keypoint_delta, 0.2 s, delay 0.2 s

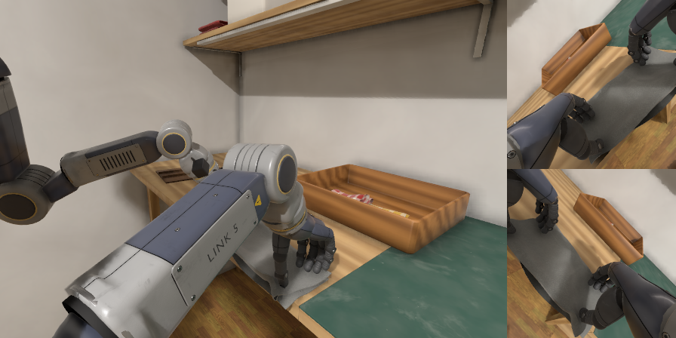R 71 291 402, 0 100 2, 64 -2 76, 45, tips 15 17 124, 21 77 125, 4 77 125, -13 77 122, -27 80 109. L -38 290 562, 2 100 1, -93 2 -37, 45, tips 15 -17 124, 21 -77 126, 4 -77 126, -13 -77 122, -28 -80 109. Base. Camera 1070, 0 27 96, 100 -1 0

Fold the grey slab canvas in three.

R499503500498499497504499504t500499501i500500500m500500500r500500500l500500500 L500503500501500501501500501t500500500i500500500m500500500r500500500l500500500
